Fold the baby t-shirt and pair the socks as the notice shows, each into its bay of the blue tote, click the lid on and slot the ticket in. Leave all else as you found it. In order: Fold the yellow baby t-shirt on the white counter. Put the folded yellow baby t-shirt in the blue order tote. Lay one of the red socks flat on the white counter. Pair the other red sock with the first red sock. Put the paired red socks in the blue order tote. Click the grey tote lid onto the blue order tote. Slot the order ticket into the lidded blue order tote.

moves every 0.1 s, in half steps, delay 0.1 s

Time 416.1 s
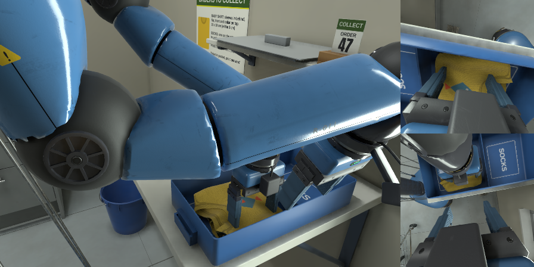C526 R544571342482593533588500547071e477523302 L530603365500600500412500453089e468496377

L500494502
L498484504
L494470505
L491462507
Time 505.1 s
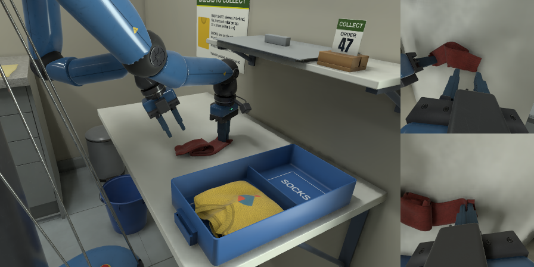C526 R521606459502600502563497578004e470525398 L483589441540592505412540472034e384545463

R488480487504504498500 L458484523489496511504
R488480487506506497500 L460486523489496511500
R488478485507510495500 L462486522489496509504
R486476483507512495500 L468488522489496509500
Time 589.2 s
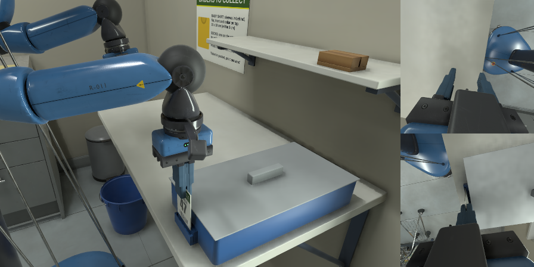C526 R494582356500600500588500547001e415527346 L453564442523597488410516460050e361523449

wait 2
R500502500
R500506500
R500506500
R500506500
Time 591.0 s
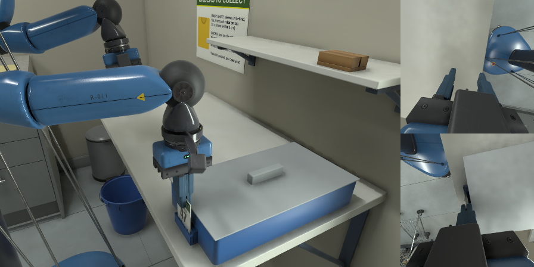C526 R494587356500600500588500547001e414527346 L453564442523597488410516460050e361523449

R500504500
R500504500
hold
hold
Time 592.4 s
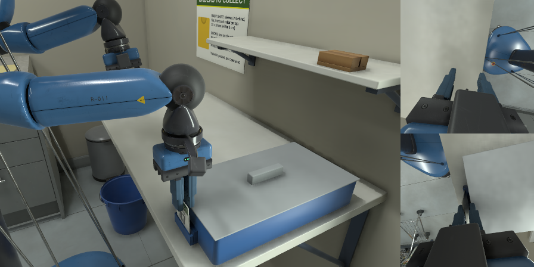C526 R494588356500600500588500547018e415527346 L453564442523597488410516460050e361523449

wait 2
R500498500
hold
R500494500500500500503
R500488500
R500480500500500500505
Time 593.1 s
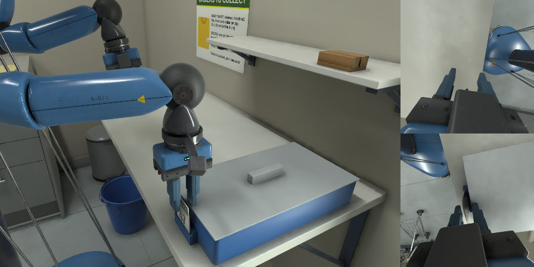C526 R494588356500600500588500547026e415527346 L453564442523597488410516460050e361523449

R498472500
R498468500498500500503
R500468500
R502468498500500500505
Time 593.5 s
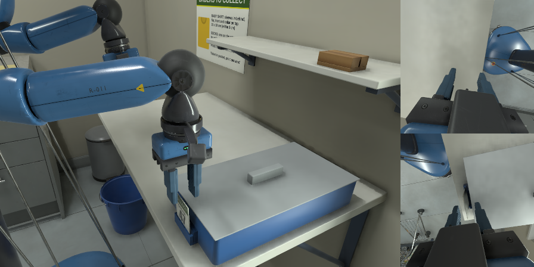C526 R494582356500600500588500547034e414527346 L453564442523597488410516460050e361523449

R500470498502502498500
R500472496504502496505
R499474492503500494500
R501474490501500494506
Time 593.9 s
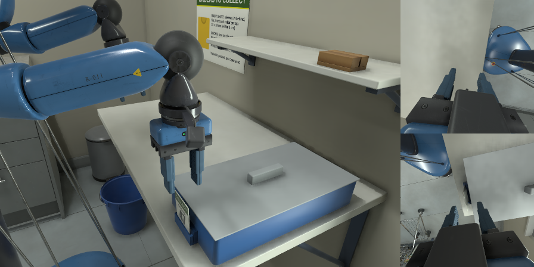C526 R494576355502600501589498546044e414527346 L453564442523597488410516460050e361523449

R501476488501502494500
R502476484501502494505
R504474481501502494500
R504474479501502494505
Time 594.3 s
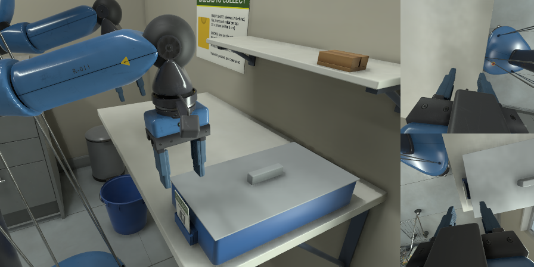C526 R494570353507600502589493546055e412526346 L453564442523597488410516460050e361523449

R501476478503500494500
R501476476503500494505
R501476476501502494500
R503476473501502494505
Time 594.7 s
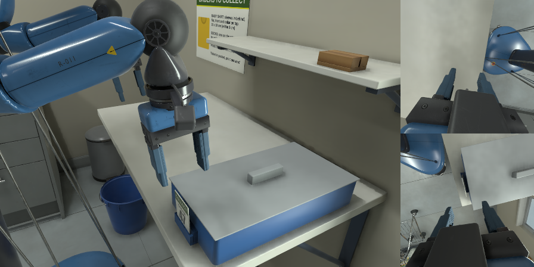C526 R495565348512599504589487545065e410526346 L453564442523597488410516460050e361523449

R505476471501502494500
R503482477
R501492490
R500498498500500500500
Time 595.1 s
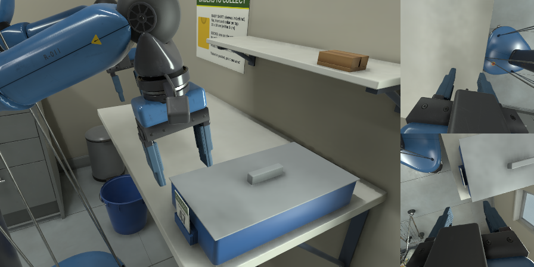C526 R495560342516599505589483543070e410526347 L453564442523597488410516460050e361523449

hold
hold
hold
hold
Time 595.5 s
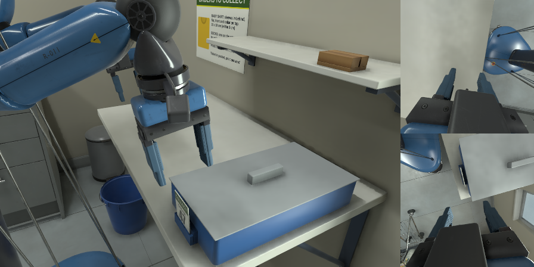C526 R495560342516599505589483543070e410526347 L453564442523597488410516460050e361523449

hold
hold
hold
hold
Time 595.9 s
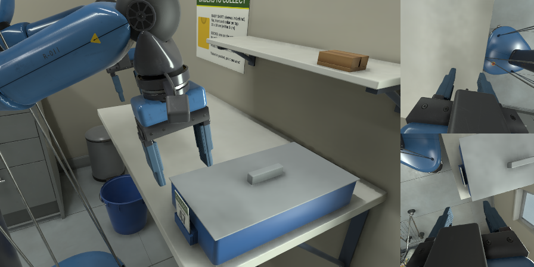C526 R495560342516599505589483543070e410526347 L453564442523597488410516460050e361523449

done
